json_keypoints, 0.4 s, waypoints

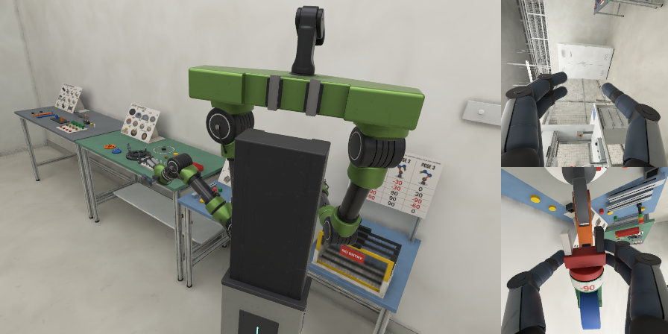R 678 39 1081, 61 60 -52, -70 71 1, 48, tips 0 -33 144, 12 31 146, -12 33 147. L 181 661 1258, 22 97 -7, -2 -7 -100, 49, tips 0 34 146, 12 -33 146, -12 -32 146. Base. Camera -802 -149 1842, 86 29 -41, 34 -94 6
{"right": {"points": [605.5, -32.4, 1143.7, 702.0, 15.1, 1080.5, 654.3, 63.8, 1081.0], "thumb": [0.0, -33.3, 144.4], "index": [11.5, 30.9, 146.4], "middle": [-11.5, 33.1, 146.7]}, "left": {"points": [154.8, 543.9, 1266.6, 180.5, 658.2, 1223.1, 181.8, 663.1, 1292.3], "thumb": [0.0, 34.0, 145.8], "index": [11.5, -32.5, 146.4], "middle": [-11.5, -32.5, 146.4]}, "base": [0.0, 0.0, 0.000]}

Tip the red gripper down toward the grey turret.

{"right": {"points": [604.1, -29.7, 1140.7, 697.9, 22.6, 1080.8, 660.5, 61.5, 1080.6], "thumb": [0.0, -29.4, 143.9], "index": [11.5, 27.3, 145.9], "middle": [-11.5, 29.5, 146.2]}, "left": {"points": [153.8, 543.2, 1267.2, 179.6, 657.4, 1223.7, 181.0, 662.4, 1292.8], "thumb": [0.0, 33.8, 145.4], "index": [11.5, -32.8, 146.4], "middle": [-11.5, -32.8, 146.5]}, "base": [-0.2, -0.6, 0.000]}
